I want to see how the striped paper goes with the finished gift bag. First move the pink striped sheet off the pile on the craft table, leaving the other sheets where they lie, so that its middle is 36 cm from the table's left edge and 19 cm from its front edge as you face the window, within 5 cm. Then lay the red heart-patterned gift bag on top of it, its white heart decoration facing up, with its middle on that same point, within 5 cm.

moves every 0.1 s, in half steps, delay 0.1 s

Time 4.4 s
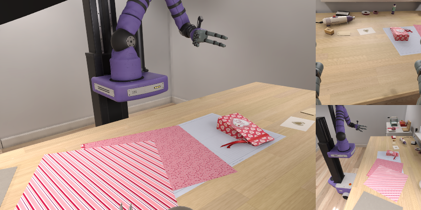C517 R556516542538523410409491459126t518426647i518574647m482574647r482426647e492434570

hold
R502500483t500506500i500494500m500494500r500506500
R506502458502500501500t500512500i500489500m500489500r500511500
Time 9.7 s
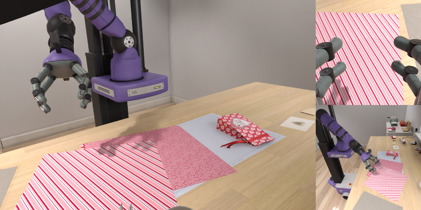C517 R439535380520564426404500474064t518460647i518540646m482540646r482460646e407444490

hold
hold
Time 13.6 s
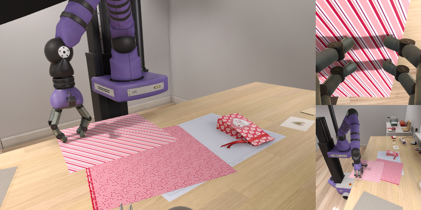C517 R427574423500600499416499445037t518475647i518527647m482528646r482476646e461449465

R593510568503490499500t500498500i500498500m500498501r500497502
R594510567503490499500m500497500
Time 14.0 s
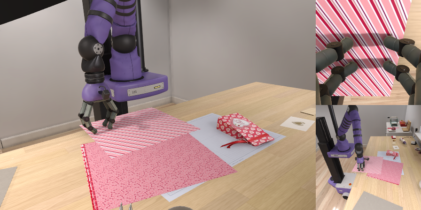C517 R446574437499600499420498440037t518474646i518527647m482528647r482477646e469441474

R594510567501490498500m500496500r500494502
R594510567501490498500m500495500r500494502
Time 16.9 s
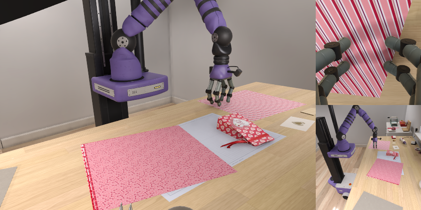C517 R555571488500600500424500435047t518468647i518532647m482531646r482462648e522447532

R496420473491502495500t500483500i500517499m500518500r500489498
R496438446483504489500t500482500i500516500m500519500r500490499
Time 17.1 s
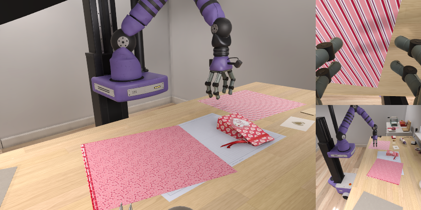C517 R555562486502600497423500436070t518457647i518543647m482541647r482451647e518442534

R495462423474508484500t500486500i500513500m500515500r500491500
R494478411471510483500
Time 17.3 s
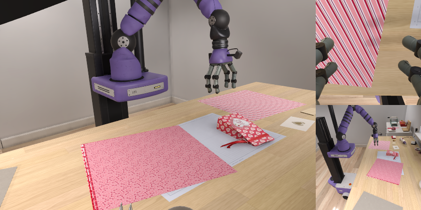C517 R555556479507599490422499437091t518446647i518553647m482553647r482445647e513439534

R496486412470508480500
R494492411470508480500
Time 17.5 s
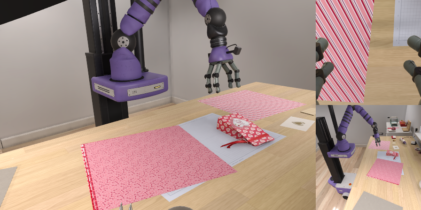C517 R555554469513597479420498441101t518441647i518558647m482558647r482441647e511437533

R494492411470508480500
R496492412470508480500
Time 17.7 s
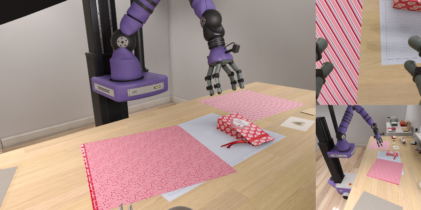C517 R554553458520593468418497443101t518441647i518558647m482559647r482441647e510436530

R494492411470508480500
R494492411469508482500
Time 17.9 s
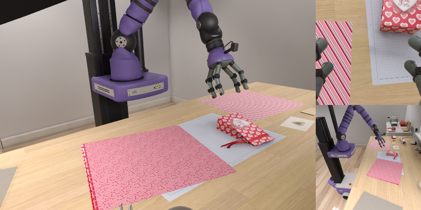C517 R554552448525587457416498446101t518441647i518558647m482559647r482441647e509436524

R494490411469508482500
R497492419472508481500
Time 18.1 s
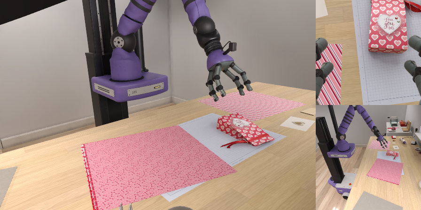C517 R553551438529579446414497449101t518441647i518558647m482559647r482441647e506435515

R498492425474508480500
R498494438479506485500
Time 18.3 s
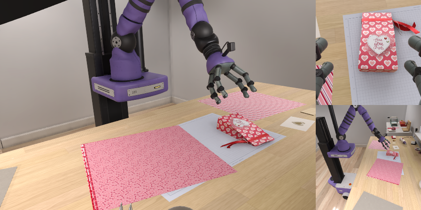C517 R553550429533571437412498452101t518441647i518558647m482559647r482441647e503436506

R499496454483504489500
R499498475
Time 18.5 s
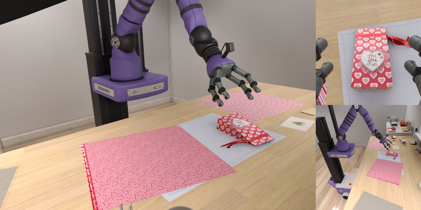C517 R553549422535564432411500454101t518441647i518558647m482559647r482441647e502438500

R499500493496500498500
hold
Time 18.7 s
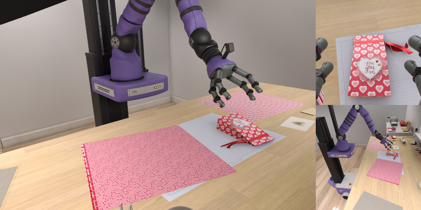C517 R553549420535562430411500455101t518441647i518558647m482559647r482441647e502439498

hold
R504518493
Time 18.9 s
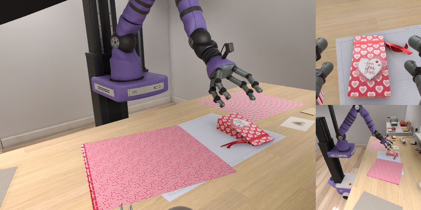C517 R553549420536562430411500455101t518441647i518558647m482559647r482441647e502439498

R508536484
R511552479
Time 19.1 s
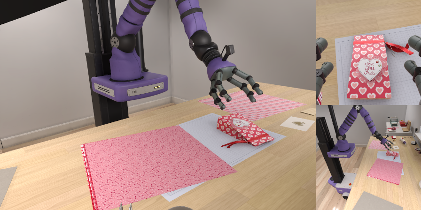C517 R554551419536562430411500455102t518441647i518558647m482559647r482441647e503440497

R509558478
R509558482500502500500
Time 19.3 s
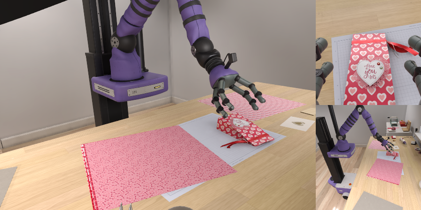C517 R555558417535562430411500455102t518441647i518558647m482559647r482441647e506445493

R506552488
R504542493
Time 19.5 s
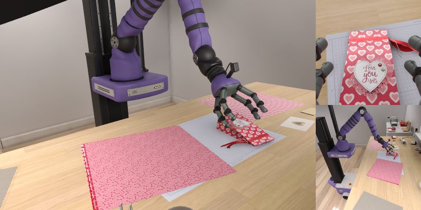C517 R556564415535562430410500455102t518441647i518558647m482559647r482441647e509450489

R501534494
R501520498
